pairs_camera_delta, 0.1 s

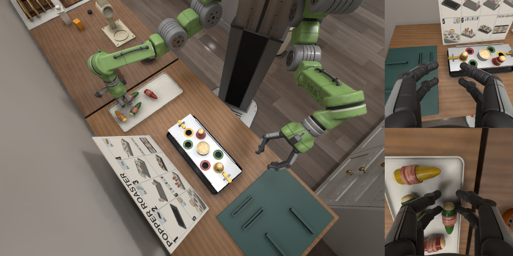R -346 -135 914, -2 42 91, -65 -70 31, 27, tips 18 -21 146, 18 22 147, -18 22 147, -18 -22 147. L 248 98 603, -57 62 53, -53 -78 34, 41, tips 18 29 146, 18 -28 146, -18 -29 146, -18 29 147. Base. Camera 1674, -3 -37 -93

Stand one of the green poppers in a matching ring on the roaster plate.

R: position x=+0 y=+0 z=+1 rotation rx=-0.1 ry=-0.1 rz=+0.0 grip=-9 thumb thumb_x=+0 thumb_y=+2 thumb_z=+0 index index_x=+0 index_y=-4 index_z=-1 middle middle_x=+0 middle_y=-4 middle_z=-1 ring ring_x=+0 ring_y=+4 ring_z=-1 | L: position x=+0 y=+0 z=+0 grip=+1 thumb thumb_x=+0 thumb_y=+0 thumb_z=+0 index index_x=+0 index_y=+0 index_z=+0 middle middle_x=+0 middle_y=+0 middle_z=+0 ring ring_x=+0 ring_y=+0 ring_z=+0 | base forward=+0 left=+0 turn_left=+0.0
